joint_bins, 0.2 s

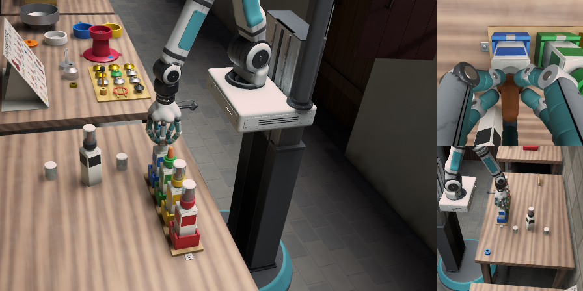R joints -15 12 143 0 25 -21, 370 83 192, 0 0 -100, 81 59 0, 26, tips 0 -22 147, 20 -6 146, 13 17 147, -12 16 147, -21 -6 147. Torso joints 771. Base. Camera 737 1358 1093, -34 -75 -56, -94 34 11

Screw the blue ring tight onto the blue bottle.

128 122 128 128 134 126 76 128 123 128 134 126 128 131 132 128 125 132 128 124 126 128 128 128 128 128
